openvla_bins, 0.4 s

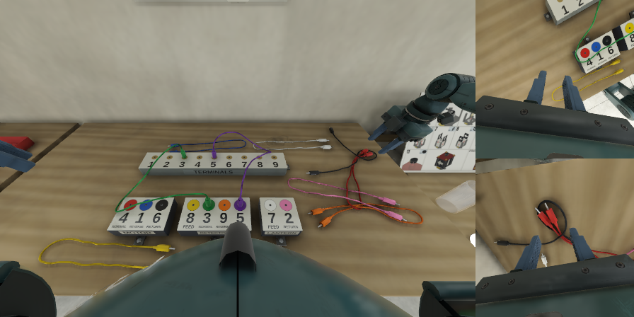R 489 -51 553, -11 57 81, 12 82 -56, 51. L -419 3 307, 22 48 85, 75 47 -46, 30. Base. Head 0 46. Camera 433, 0 -70 -72

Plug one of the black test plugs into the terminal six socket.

131 127 140 110 108 79 117 128 128 128 128 128 128 68 128 128 128 128 128
